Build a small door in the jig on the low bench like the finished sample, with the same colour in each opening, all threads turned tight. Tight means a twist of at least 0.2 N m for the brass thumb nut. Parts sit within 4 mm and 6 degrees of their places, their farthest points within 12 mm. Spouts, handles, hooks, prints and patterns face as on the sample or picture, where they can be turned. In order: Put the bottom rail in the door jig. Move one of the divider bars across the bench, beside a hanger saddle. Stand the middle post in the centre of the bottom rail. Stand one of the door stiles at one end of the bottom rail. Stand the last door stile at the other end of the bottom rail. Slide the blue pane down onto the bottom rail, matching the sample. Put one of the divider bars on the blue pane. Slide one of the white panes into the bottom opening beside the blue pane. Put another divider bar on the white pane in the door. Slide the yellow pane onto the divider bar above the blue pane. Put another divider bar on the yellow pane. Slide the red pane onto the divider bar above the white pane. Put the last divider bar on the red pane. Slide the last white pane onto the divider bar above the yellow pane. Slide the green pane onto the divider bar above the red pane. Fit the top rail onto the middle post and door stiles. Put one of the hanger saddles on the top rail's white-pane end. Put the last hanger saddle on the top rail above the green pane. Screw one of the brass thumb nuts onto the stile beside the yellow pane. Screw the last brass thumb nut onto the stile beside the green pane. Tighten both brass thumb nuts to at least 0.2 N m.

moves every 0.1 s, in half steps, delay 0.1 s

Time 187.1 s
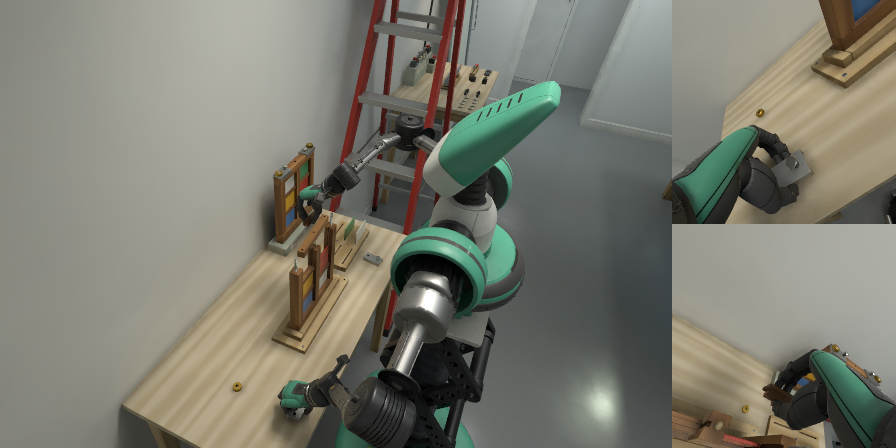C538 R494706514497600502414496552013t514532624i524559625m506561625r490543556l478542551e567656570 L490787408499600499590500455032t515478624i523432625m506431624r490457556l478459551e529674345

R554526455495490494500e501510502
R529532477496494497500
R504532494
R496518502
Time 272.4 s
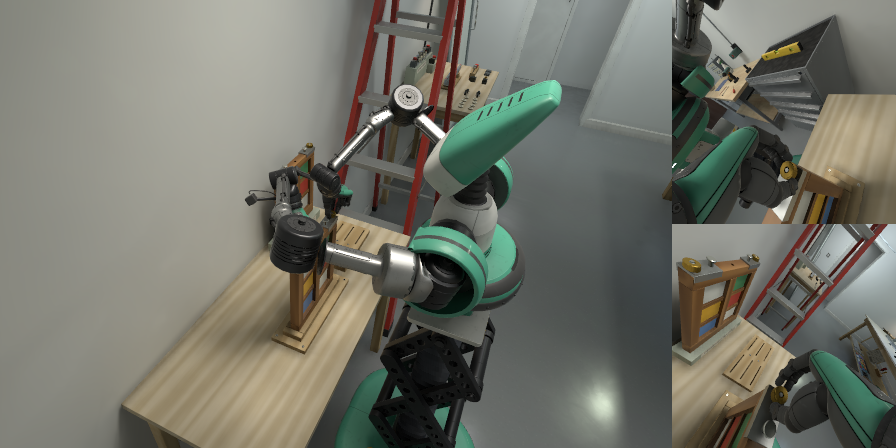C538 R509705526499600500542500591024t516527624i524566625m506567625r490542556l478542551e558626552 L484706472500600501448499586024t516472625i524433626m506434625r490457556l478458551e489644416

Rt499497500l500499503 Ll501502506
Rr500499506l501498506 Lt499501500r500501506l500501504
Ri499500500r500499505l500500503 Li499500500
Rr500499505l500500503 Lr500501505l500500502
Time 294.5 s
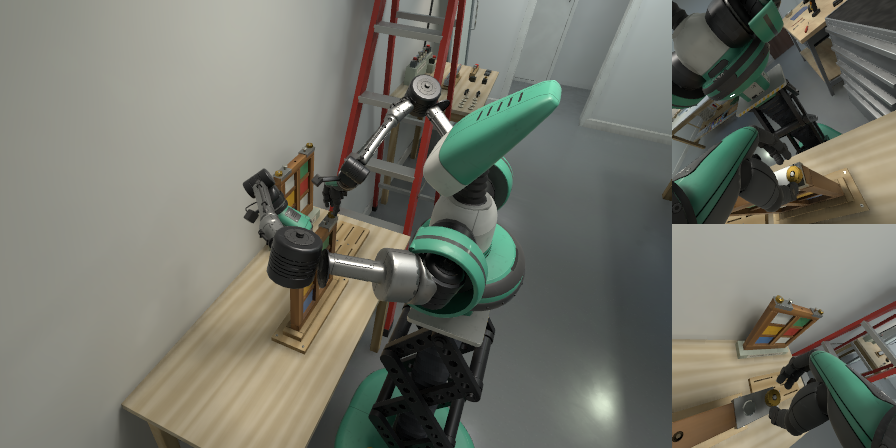C538 R509701526499600500455500589032t515523625i523570625m506570625r490540566l478539559e574622563 L484701471499600501401499513032t515477625i523430626m506429626r490460566l478461559e489642403

R503500501501396502500 L502498499501396497500
R501500502500398500500 L500500500502396499500e530494408
R501498502500404500500 L500500500502402499500
R501500502500410500500 L501498497502410499500
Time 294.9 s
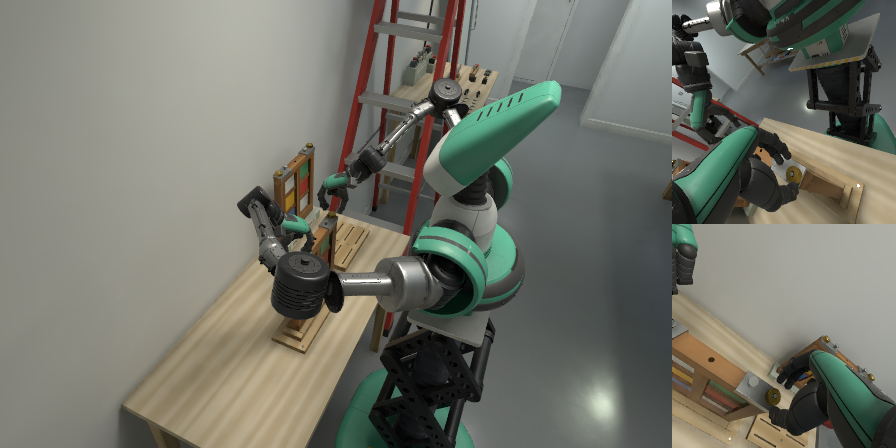C538 R510701526499600500405499532032t515523625i523570625m506570625r490540566l478539559e593629575 L484701471499600500420500440032t515477625i523430626m506429626r490460566l478461559e494642384

R498500501498414501500e543530515 L501500497502414499500e536490436
R496500502498418501500e524534513 L502500499500418500500
R496498502498422501500e508552516 L502498499500420500500
R499500503497426499500e492562515 L501498502500422500500
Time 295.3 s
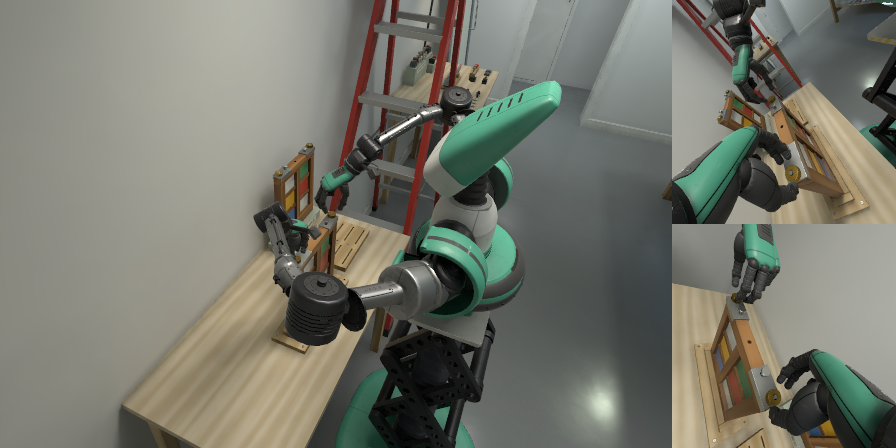C538 R510701526499600501405499468032t515523625i523570625m506570625r490540566l478539559e603637579 L484701471500600501474501404032t515477625i523430626m506429626r490460566l478461559e501639371

R499500503500428500500e480556509 L501500502500426500500e521476483
R498500501500426500500 L503500501500426500500e511494486
R500500500500424500500 L502500499500424500500e498516492
R497498499500422500500 L499498498502424499500e489520505
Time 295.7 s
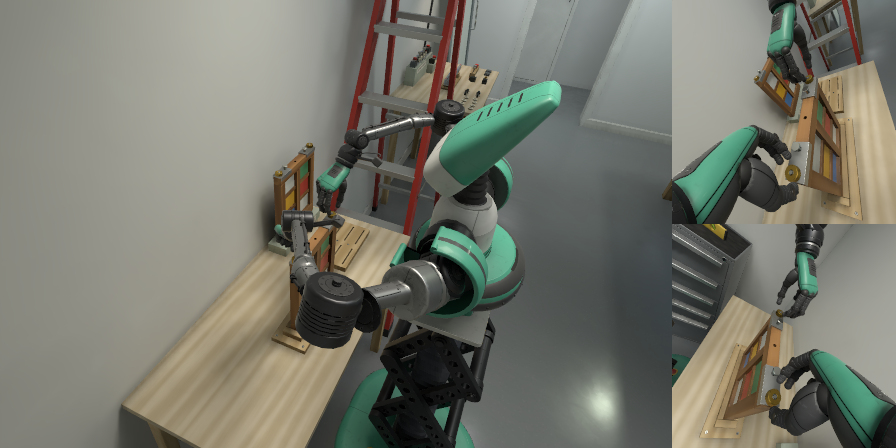C538 R510700527499600500442499419032t515523625i523570625m506570625r490540566l478539559e596648581 L485701472500600501536501407032t515477625i523430626m506429626r490460566l478461559e505636367

R497502499500414500500 L497500499500416500500e475522523
R498500501501404502500 L498498501500406500500
R501500502501398502500 L499498503500398500500
R501500502503396501500 L499498503500394500500
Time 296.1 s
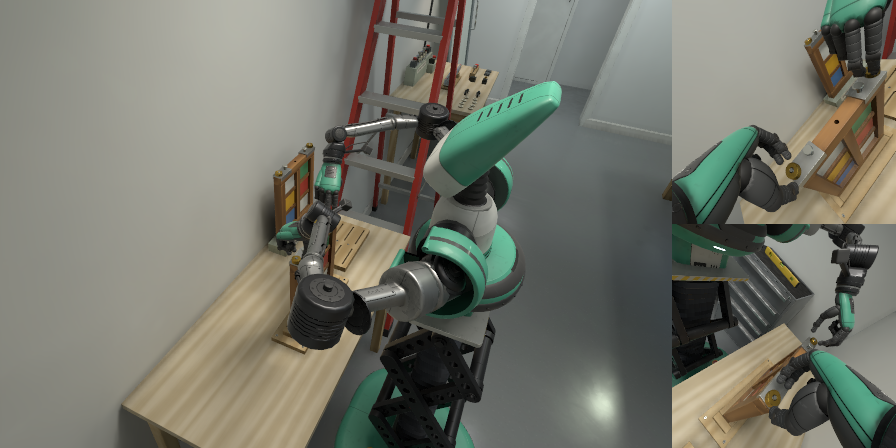C538 R509701526499600500495500400032t515523625i523570625m506570625r490540566l478539559e585650578 L485701471500600501580501440032t515477625i523430626m506429626r490460566l478461559e501638371

R501500502502396499500e416494458 L501500502500394500500
R500500500502394499500e421482451 L500500500499394498500e480460616
R499500498503394501500 L498500501497394499500
R499502498504396500500e441482450 L498500501497394499500e491486602
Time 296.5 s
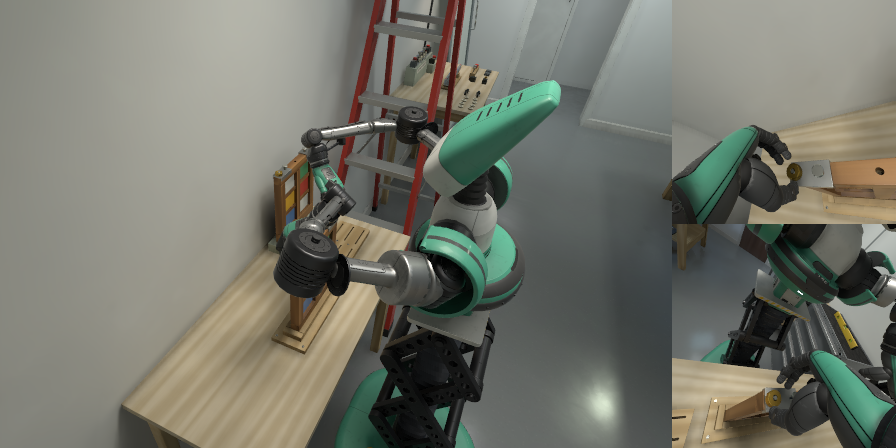C538 R509701527499600499567500426032t515523625i523570625m506570625r490540566l478539559e567650570 L485701471500600502599500514032t515477625i523430626m506429626r490460566l478461559e495631393

R500500500504396500500e452454450 L501500502498396496500e503482590
R500498500505396502500e466440452 L502500499498396496500e514468582
R501498502503418501500e480450463 L502498499497418499500e515474559
R501498502502460499500 L501496502498460501500
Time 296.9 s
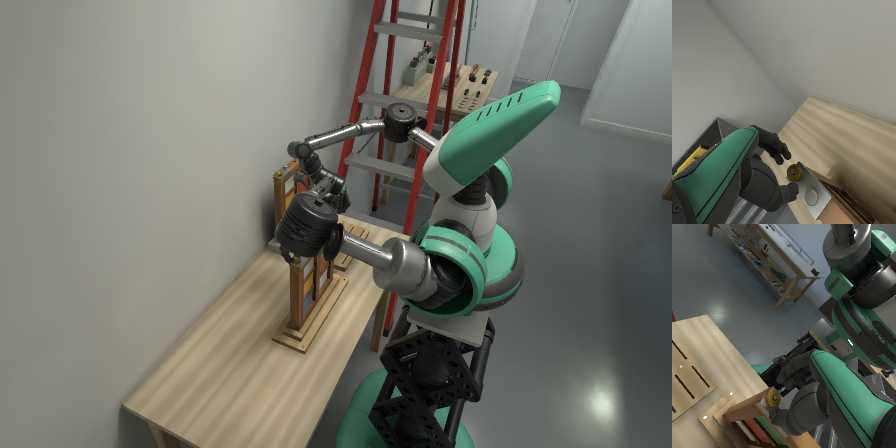C538 R509701526499600500600501494032t515523625i523570625m506570625r490540566l478539559e557642559 L484701472500600502561498580032t515477625i523430626m506429626r490460566l478461559e495626412

L501500502
L500500500
hold
hold
hold
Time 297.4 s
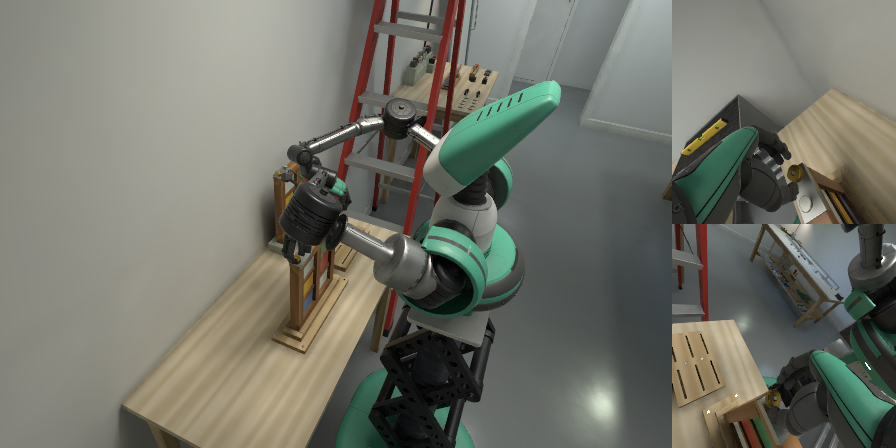C538 R509701527499600500599501512032t515523625i523570625m506570625r490540566l478539559e556639557 L484701472500600501546499589032t515477625i523430626m506429626r490460566l478461559e496625416

hold
R500510500 L500508500
R500520500 L500518500
R500522500 L500522500
R500518500 L500520500
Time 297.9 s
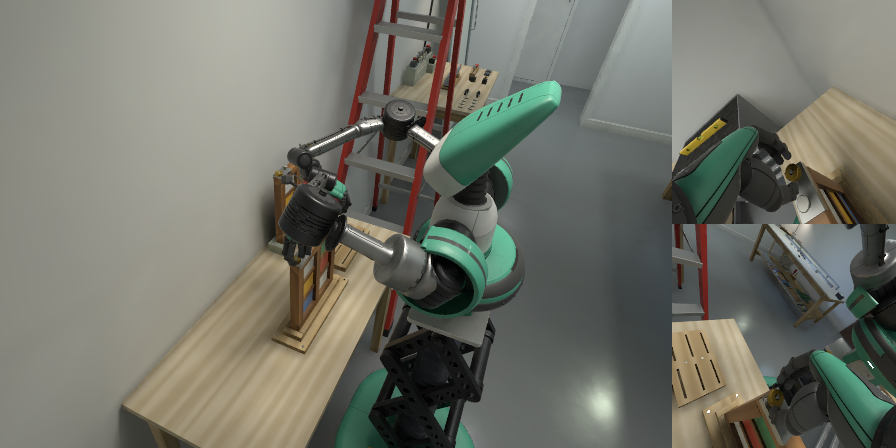C538 R509703527499600500599501512032t515523625i523570625m506570625r490540566l478539559e556640557 L484704472500600501546499589032t515477625i523430626m506429626r490460566l478461559e496626416

R500510500 L500510500
R500504500 L500502500
hold
Rt500504500i500497500m500497500 Lt500497500i500503500m500504500
Rt500506500i500495500m500495500 Lt500495500i500506500m500506500
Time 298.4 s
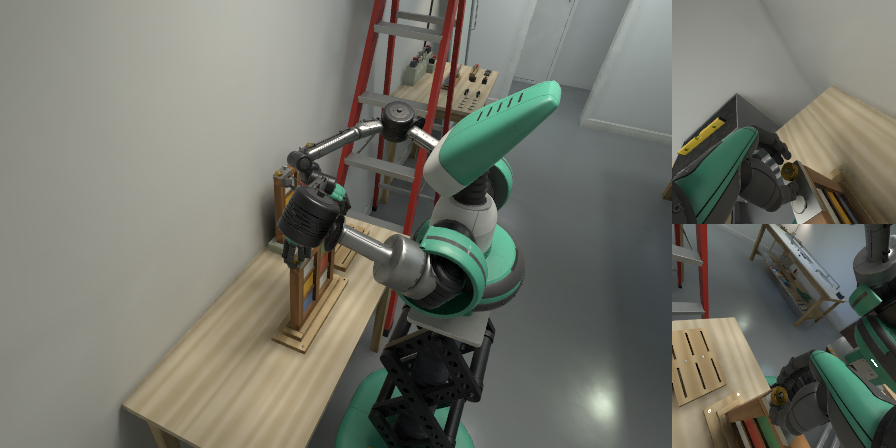C538 R509705527499600500599501512032t515523625i523570625m506570625r490540566l478539559e555642557 L484706472500600501546499589032t515476625i523430626m506429626r490460566l478461559e495627417

Rt500506500i500495500 Lt500495500
Rt500506500i500495500m500495500 Lt500495500i500506500m500506500
Rt500505500i500495500m500495500 Lt500495500i500506500m500506500
Rt500500499i500495500m501500500 Lt500500499i500501500m500506500
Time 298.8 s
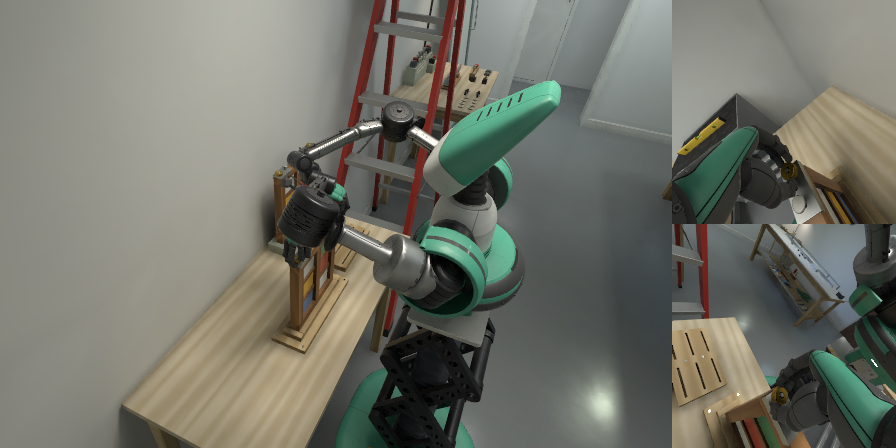C538 R509705527499600500599501512022t515528625i523565625m506565625r490540566l478539559e555641557 L484706472500600501546499589022t515472625i524435626m506435626r490460566l478461559e495627417

Rt500503499i500499500m500499500 Lt500496499i500503499m500502499
Rt500511497i500497499m500496498r500500499 Lt501487497i499506498m500505497r500500498l501500499
Rt501519495i499494498m499492497r500500497l501500498 Lt502480494i499509497m500507496r500500497l501500497
Rt501517495 Lt501484496i499507498m500506497
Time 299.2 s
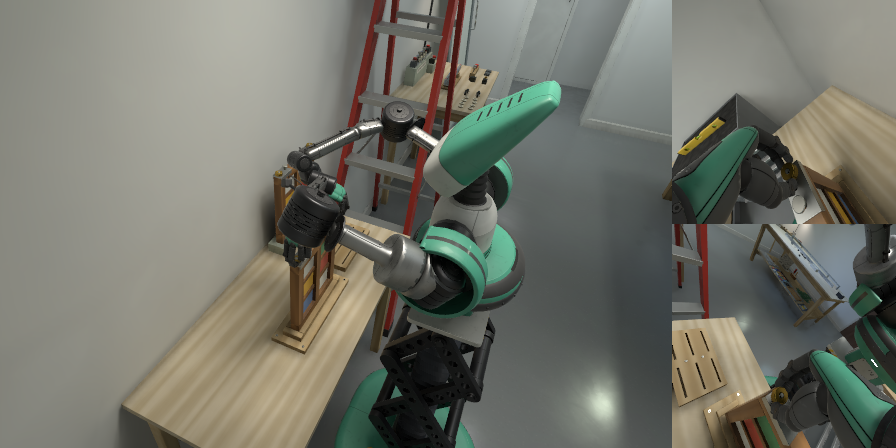C538 R509705527499600500599501512019t515530625i524563626m506564625r490540565l479539559e555641557 L484706472500600501546499589018t515471625i524437626m507438625r490460564l479461558e495627417

R502498499500506500500i499493498r500500497l501500497 L502500499500506500500i499508498r500500497
R502498499500544500500m500492497r500500497e510500511 L502500499500542500500t501486496m499507497r500500497l501499498e504488480
R500500500499584503500l500500498 L500500500500582500500l501499498
R501498502498602501500t502515496r500500497l500500498e536506538 L500500500501600502500r500500497l500499498e506482433
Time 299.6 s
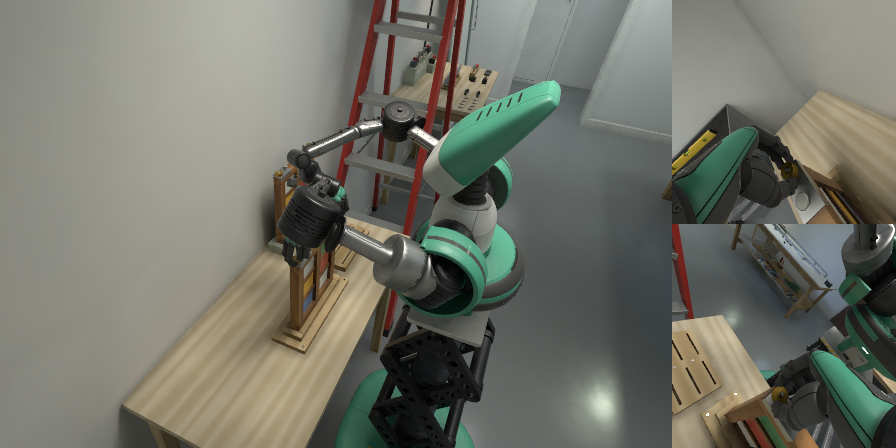C538 R509706527498600501598502480018t514531624i524563626m506564625r490540561l479540556e558642560 L484706472500600501571499571018t515471624i524437626m506438625r490460561l479460555e496625412

R501498502498606501500t503518495i498492497m500490496l500500498 L502500499501604502500t501484495i498509497l500500498
R500498500500608500500t503520494i498491497r500501497l500501498e560500547 L502500499500604500500t501482494i498510496m500508496r500499497l500500498e508500410
R500498500498608501500t503521493i498490497m499489496l500501498 L502500499500604500500t501480493i498511496m500509496l500499498
R500498500498606501500r500501498l500501498e580496548 L502500499500604500500r500499498
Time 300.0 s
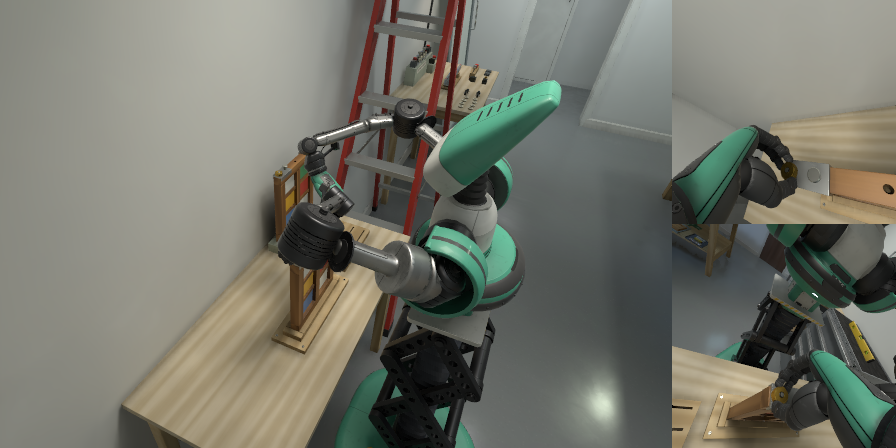C538 R509706527499600501562502422018t515531625i524562625m507564625r490540559l479540553e566643567 L484706472500600501600500510017t516470624i524437625m506438625r490460558l479460553e497624399

R502498499498606501500r500501498l500501498 L502500499500602500500r500499498l500499499e516554384
R502498499498606501500 L502500499500602500500l500499499e518576388
R502498499499606503500 L501500497501602502500
R500500500499602503500t505519494i499492497m500491496r499502499 L499500498501594502500r499498499
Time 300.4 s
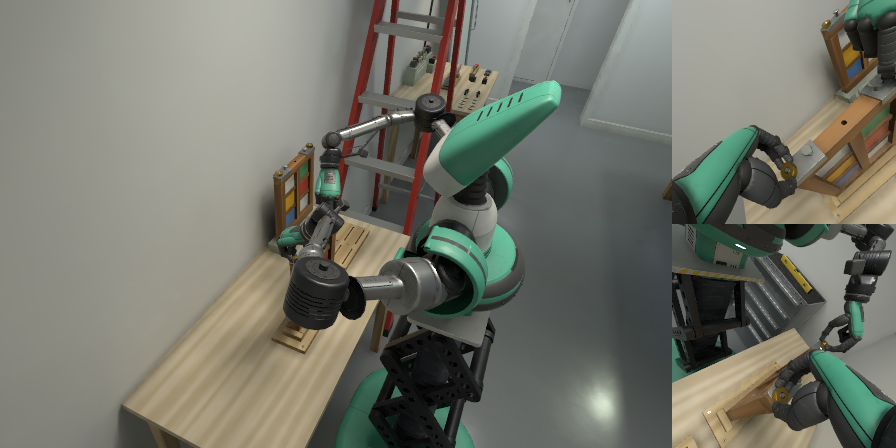C538 R510705527499600501488501401017t512531624i524561625m507565626r491541556l478541551e583641576 L485706472500600500578500438017t515470624i524437625m506438625r490458556l478458551e500635376

R498500501498600501500t507520493i499496498m499488495 L502500499502586499500
R496500502498592501500t501509497i500499499 L501500502501576497500
R494502505500582500500t499507497i499497499 L503500501500570500500t501484495i497514496m500512495
R495502509502574499500t499506498m498490496 L503500501500570500500e490534502
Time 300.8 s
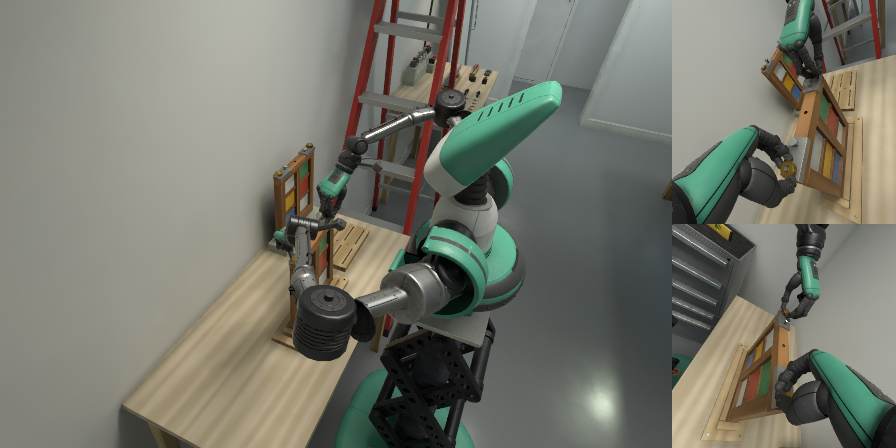C538 R510705525499600499427498431000t518545620i523556623m508563625r490543556l478541551e599638579 L484706472499600502528502404017t516468624i524436626m506436626r490457556l478458551e504642366

R497502512502570499500e511480495 L504500500499576498500
R499502512502568499500e504508503 L502502499496584497500t499484495i498513496
R498502514503574501500i500496499e493528508 L503502501496596500500
R497502517504582500500e477532508 L502502499497604499500
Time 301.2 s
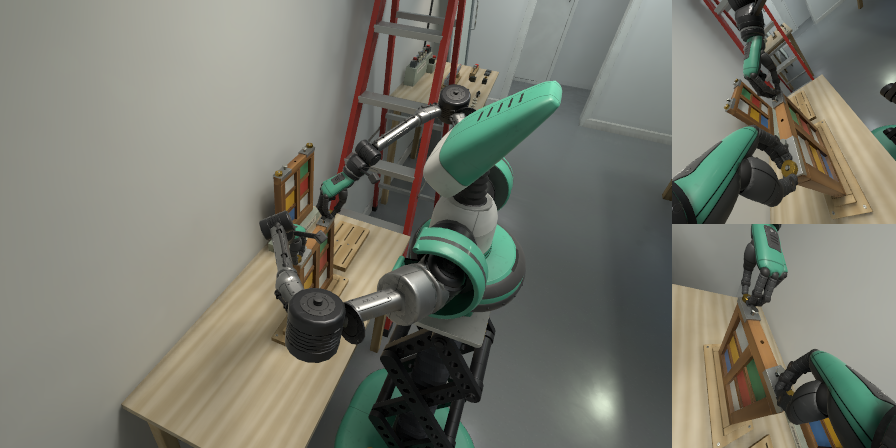C538 R510705524499600498403498475000t516547620i522556623m508564626r490543556l478541551e601634578 L484705472499600502471502404017t519467624i523433626m506437626r490457556l478458551e500647369

R498502519504594498500e453516498 L504502498497606499500t495486495
R499504516502604499500t499506498i499494499m498487495 L501502497496606500500
R500504513504608498500i499494498 L500502496496606500500i498518494m500511495
R503504512503610496500t495506498i499493498m499489496e396472454 L500502496496606500500i498517495
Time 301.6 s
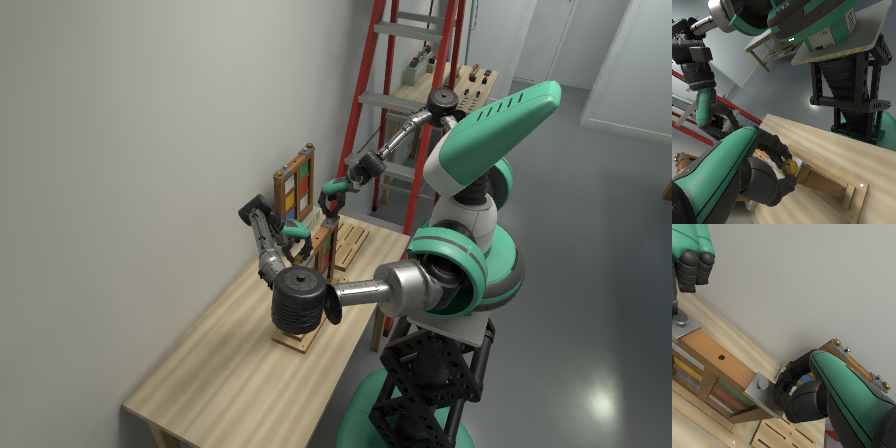C538 R509705525498600498409499542000t523547620i523557625m507560625r490543556l478541551e592637577 L484706472499600503412501452017t515466623i524433626m506437626r490457556l478458551e492649384

R502504510503610496500t494508497i499492497e396476443 L501502497496606502500t500487496i498518495m500512495e482494593
R502506508503608496500e405480439 L501502497496606502500e489488589
R504504505503608496500m499493497e417490442 L498502496496606502500t502486496i498514496
R504502500501608497500e429496443 L496502497497606504500t502485495m500509496
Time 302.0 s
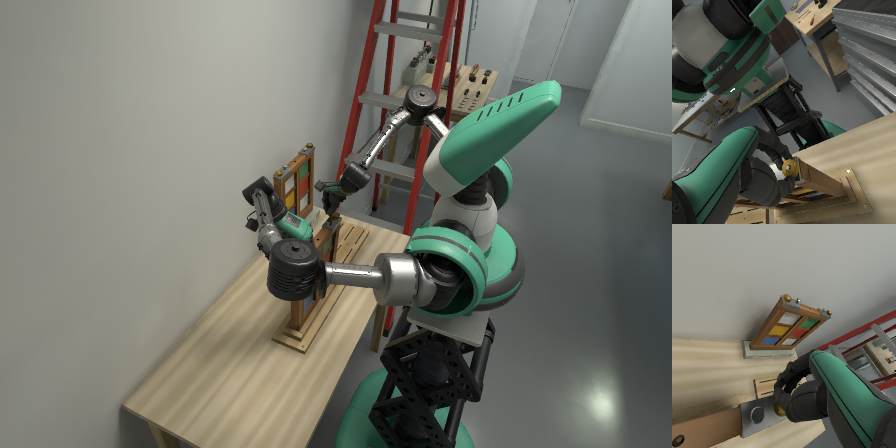C538 R509705527497600499468500595000t521547621i524556624m506555624r490543556l478541551e571632567 L485706472500600503404499528016t514467624i524434626m506439625r490457556l478458551e488649403

R505502496500606496500t496509496e443476436 L496502495497606504500e507472561
R504502494500596496500e457466436 L495502494497596504500t501490497i499511497m500504498e509466547
R503500492500558496500t496499500i499498499m500499499r500499502l500500501 L492502493497558504500t501498500i500504500m500498501
R501500488500520496500t494485503i500507500m500508500r500499504l501498506 L492502493t502504501i501500500m500494502
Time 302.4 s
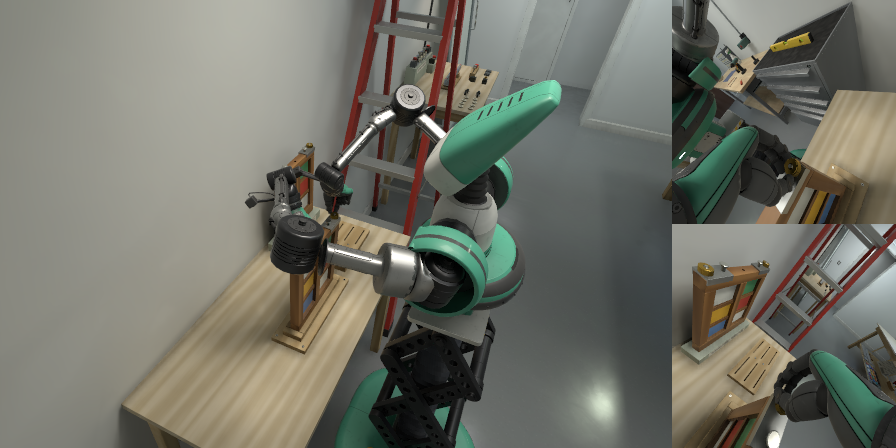C538 R509705528497600500541502591000t521547621i524557625m506557624r490543556l478541551e559627554 L485706472500600502447499585011t513465623i523433626m506445623r490457556l478458551e489644416

Rt494477504i500513501m500513501r500498508l501498505 L493502494498504501500t502504501i501499500m500493502
R502502490t493474504m500513501r500499505l500499503 L494502496498502501500t502504500i500499499m500494501
Rt491471504m500508501l500500502 Lt501504500i500499499m500496500
Rt491477501m500502500r500500502l500500502 Lt500507500i500495499m500491500r500501502l500501501
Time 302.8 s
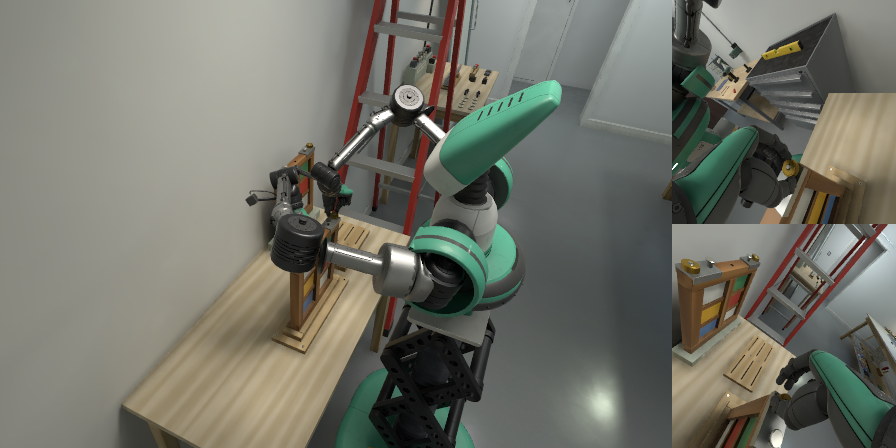C538 R509706527498600499543501591030t516525624i524569626m506571625r490541563l478540556e558627553 L484706472500600501449499586023t515471624i523431626m506437625r490457556l478458551e489644416

Rt496492500 Lt500506500i500497500m500492500r500502504l501502503
Rt500498501r500500502l500500502 Lt500506500i500499500m500494500r501503505l501502506
Rt501500501r500500502 Lt500502500i500502500r500501506l500501504
Rl501500501
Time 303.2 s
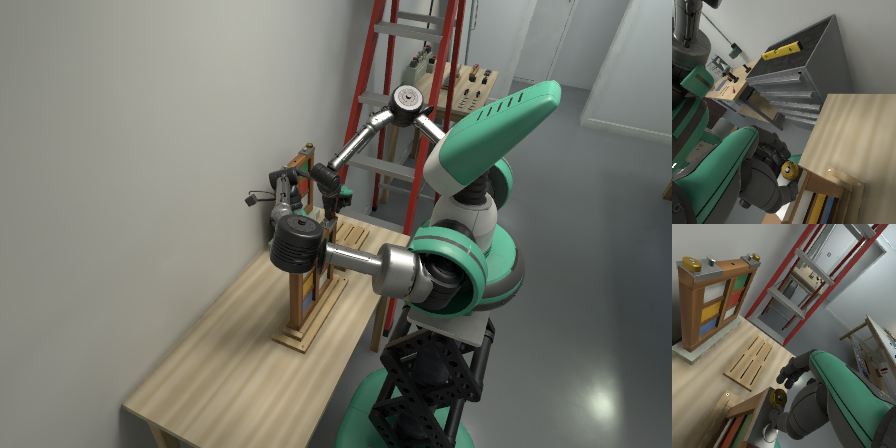C538 R509705527498600500542501591036t513520624i524570626m506570625r490541565l478540558e558627553 L484706472500600501449499586034t515477624i523428626m506429625r490459560l479460555e489644416

Rt501501500 Lr500500504l500500502
Rt501501500 L499500498r500500502
Rt501501500 Lr500500502
Rt501501500 Ll501500502
R500498500500498500500t501502500 L500498500500498500500r500500501
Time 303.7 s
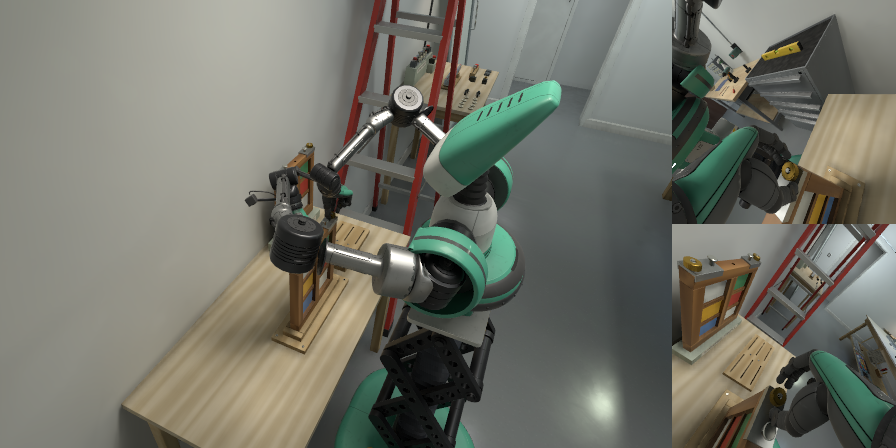C538 R509705526499600500542501591034t514521625i524570626m506570625r490541566l479540559e558627553 L484706471500600501449499586033t515477624i523429626m506429625r490459565l478460558e489644416

R500490500500492500500 L500488500500492500500e502490499
R502480499500484500500 L502480499500484500500l500501501e505480496
R502476499503474501500e517480503 L502476499500474500500e506476493
R503480501503462501500e521478508 L502480499500462500500e506484488
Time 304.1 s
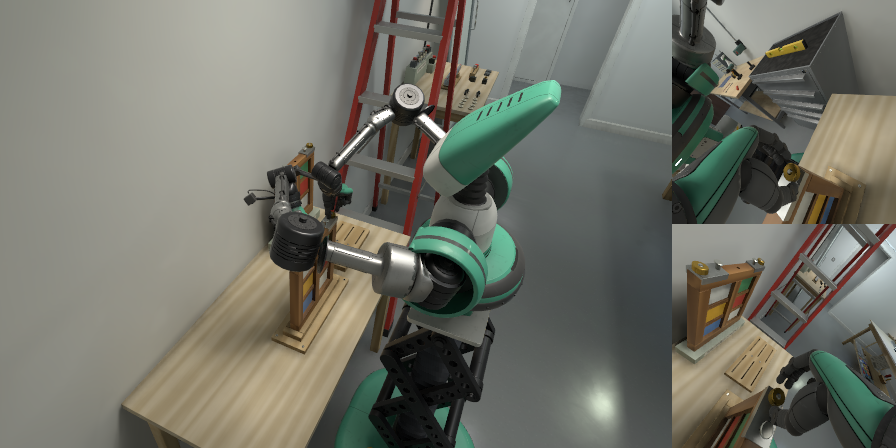C538 R509703526499600499536501593032t515523625i524570626m506570625r490541566l479540559e559626553 L484704471500600501443499582033t515477624i523429626m506429625r490459566l479461559e490642416

R500486500500446500500e530482517 L500486500500442500500e498494477
R500496500500432500500e536488525 L500498500500426500500e497504466
R500500500500428500500 L500500500501422497500
R500498500500426500500 L500498500502422499500
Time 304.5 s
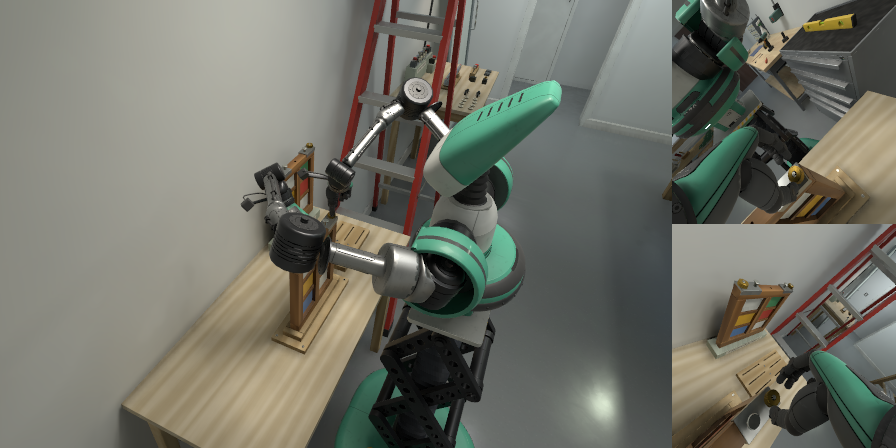C538 R509701526499600500491500600032t515523625i524570626m506570625r490541566l479540559e568622558 L484701471499600501411499546033t515477624i523429626m506429625r490459566l478461560e490641409

R502498499500426500500 L501500497500420500500
R503498501503432501500e552502535 L501500497500426500500
R502500499501460502500 L502498499502456499500
R502500499500488500500 L500498500
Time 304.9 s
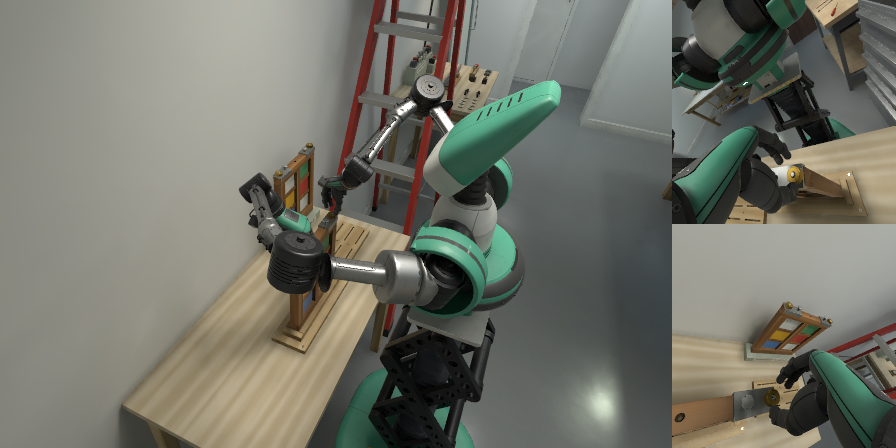C538 R510701526499600500443499582032t515523625i524570626m506570625r490541566l479540559e577622565 L484701471499600501400499493033t515477624i523429626m506429625r490459566l478461560e490642398

hold
hold
hold
R500498500500492500500
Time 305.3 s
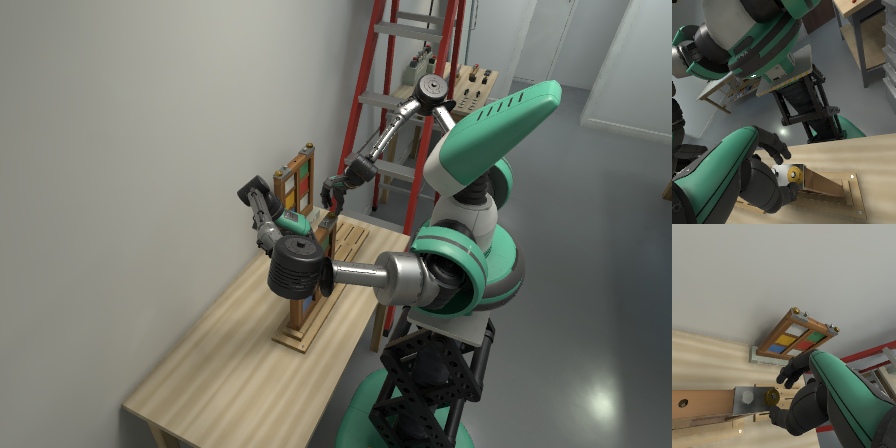C538 R510701526499600500442499581032t515523625i524570626m506570625r490541566l479540559e577623565 L484701471500600501400500491033t515477624i523429626m506429625r490459566l478461560e490642398

R500498500500456500500
R503500501500418500500e579526549
R504500503500398500500
R503498501500396500500e593544547
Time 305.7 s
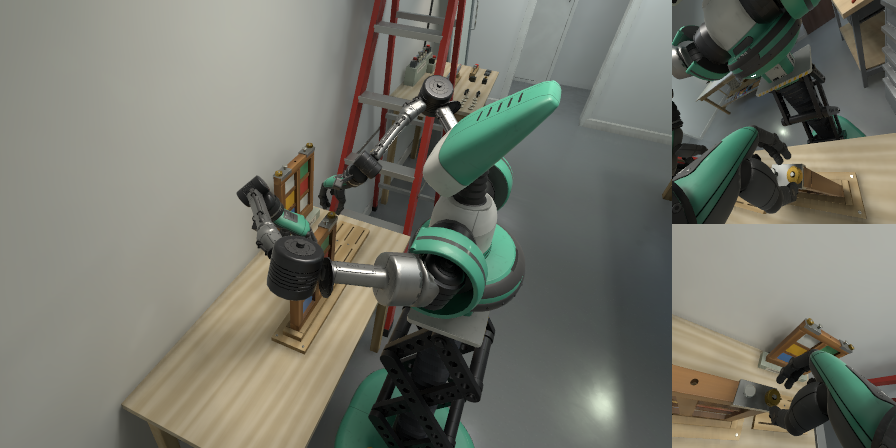C538 R510701526499600500420500559032t515523625i524570626m506570625r490541566l479540559e585625571 L484701471500600502400500491033t515477624i523429626m506429625r490459566l478461560e490642398

R501498502501402502500
R498498501499410503500
R497500499498416501500
R497498499498420501500e515538513
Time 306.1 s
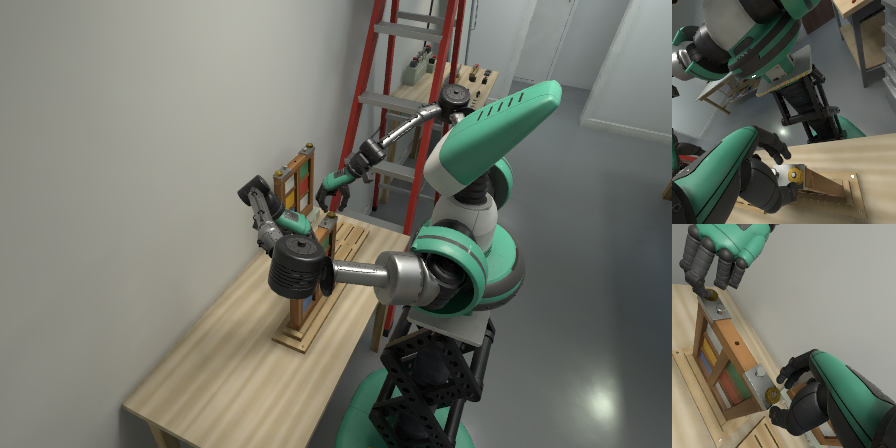C538 R510701526499600500401499483032t515523625i524570626m506570625r490541566l479540559e602636579 L484701471499600502400500491033t515477624i523429626m506429625r490459566l478461560e490642398

R497498499498422501500e498554514
R498498501500418500500e482562513
R499500503500412500500
R498500501500404500500
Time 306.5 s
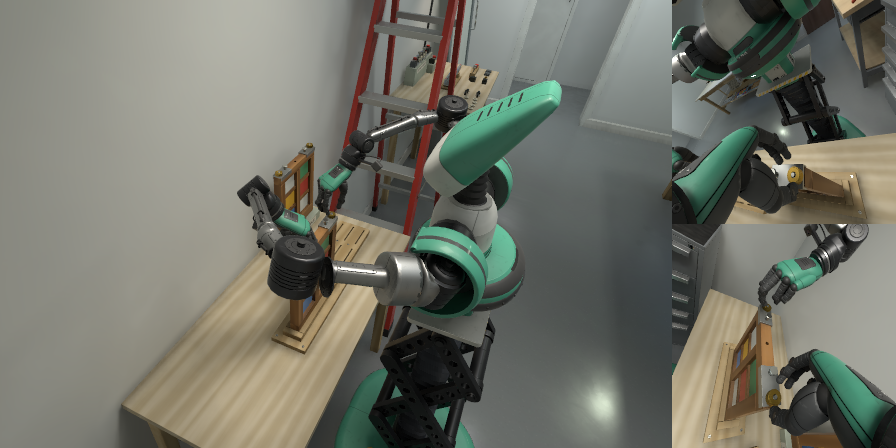C538 R510701526499600500428500430032t515523625i524570626m506570625r490541566l479540559e599647581 L484701471499600501400499491033t515477624i523429626m506429625r490459566l478461560e490642398

R497500499501398502500
R499500498499394503500
R499500498500394500500
R500500500502394499500e411502467
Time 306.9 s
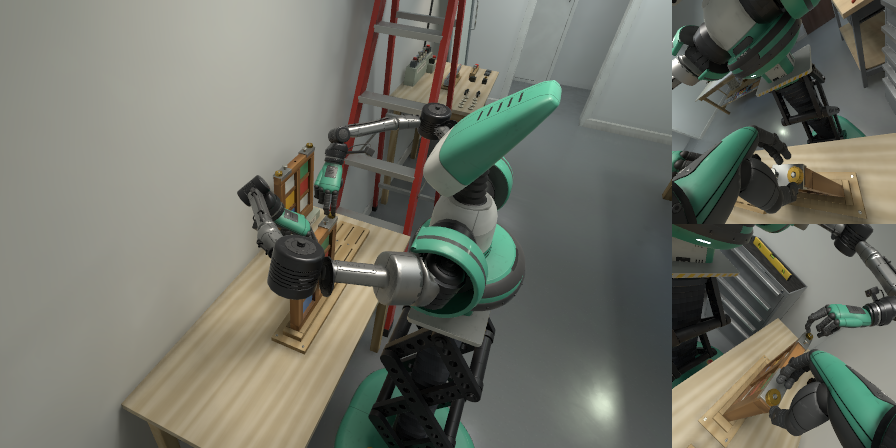C538 R509701527499600500486500401032t515523625i524570626m506570625r490541566l479540559e587650579 L484701471499600501400500491033t515477624i523429626m506429625r490459566l478461560e490642398

R502500499503394501500
R502500499503394501500e419490454
R500500500503394501500e427486453
R501498502504418500500
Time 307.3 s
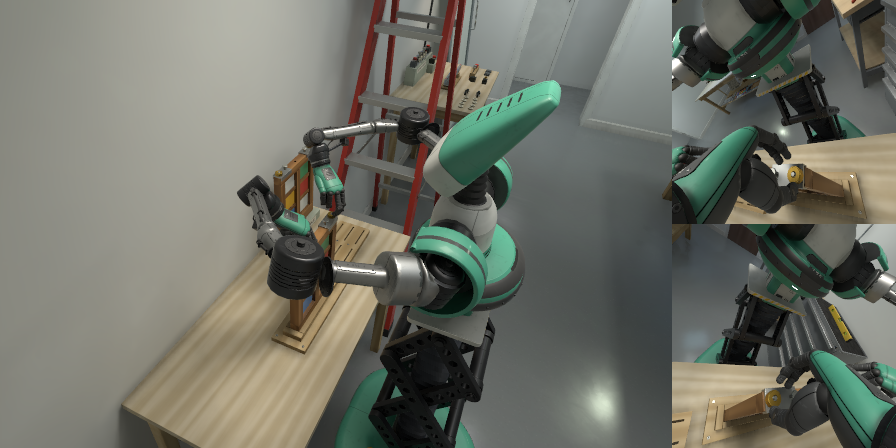C538 R509701526498600499568500427032t515523625i524570626m506570625r490541566l479540559e565650568 L484701471499600501400500491033t515477624i523429626m506429625r490459566l478461560e490642398

R501500502504460498500
hold
hold
hold
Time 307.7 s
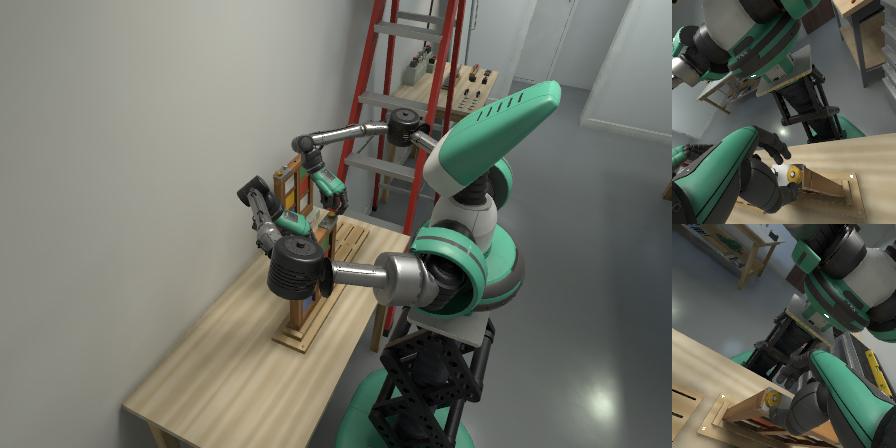C538 R509701526499600500586500449032t515523625i524570626m506570625r490541566l479540559e562650566 L484701471499600502400500491033t515477624i523429626m506429625r490459566l478461560e490642398

hold
Lm500501500
Lt500504501i500495501m500504498
Lt500514502i498484502m499516487
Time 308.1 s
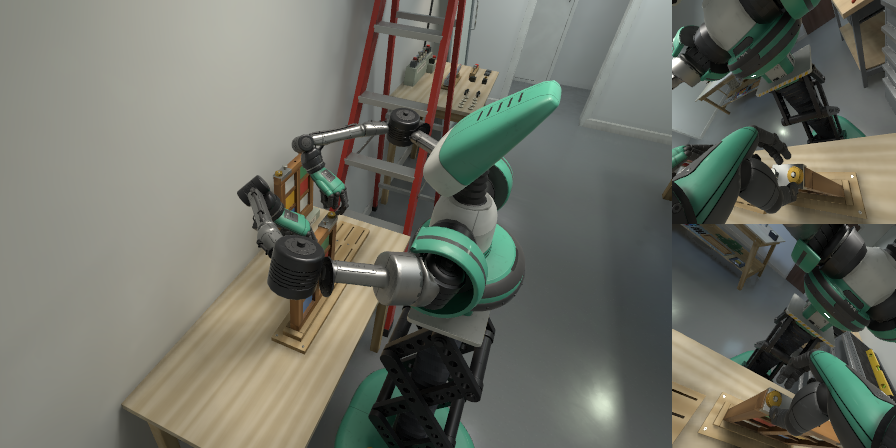C538 R509701527499600500586501448032t515523625i524570626m506570625r490541566l479540559e562650566 L484701471499600501400500491033t515477624i523429626m506429625r490459566l478461560e490642398

Lt500526501i496473500m499524470
Lt500530499i495472498m500522456
Lt501523497i494480496m501512467
Li495491497
